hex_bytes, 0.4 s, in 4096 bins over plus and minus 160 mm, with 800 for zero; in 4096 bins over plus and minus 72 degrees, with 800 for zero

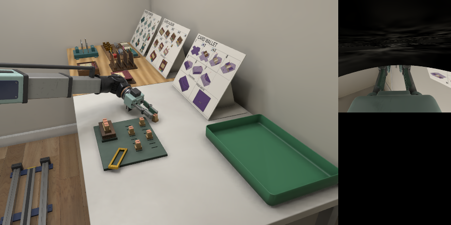R -80 536 987, 73 35 -59, 63 0 77, 18. Base. Camera 1367, -1 47 88, 100 2 0

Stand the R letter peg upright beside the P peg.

7FF7FE8077FF7F77FFA9B800800800
